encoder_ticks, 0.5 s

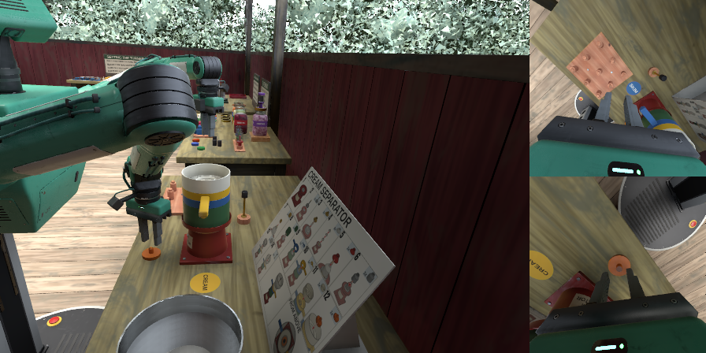R joints 111 12 -121 130 -90 57 52, 350 -21 46, 1 -1 -100, -87 49 -1, 32. L joints 123 56 -105 114 111 -94 98, 496 276 276, 0 0 -100, 66 -75 0, 24. Torso joints 496. Base. Camera 533 -791 537, 15 92 -37, 99 -13 6
3316,2184,670,3525,1023,2699,2635,32,3447,2688,857,3348,3316,974,3159,24,496,0,0,2048

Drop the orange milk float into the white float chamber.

3310,2182,664,3522,1016,2697,2631,32,3451,2729,845,3352,3302,960,3123,24,495,0,0,2048
